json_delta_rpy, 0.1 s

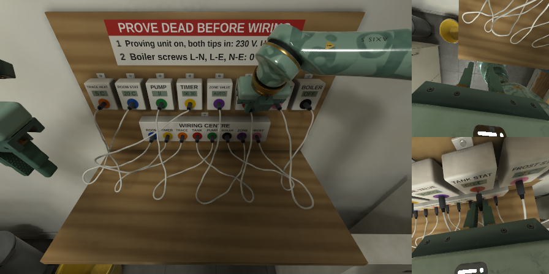R 588 -129 340, 56 2 -83, 3 -100 0, 13. L 346 285 366, 13 -4 -99, -9 -100 2, 30. Base. Head 0 39. Camera 150 0 592, 78 0 -63, 0 -100 0

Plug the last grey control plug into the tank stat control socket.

{"right": {"position": {"x": 5.5, "y": 0.2, "z": 0.2}, "grip": 0.00}}
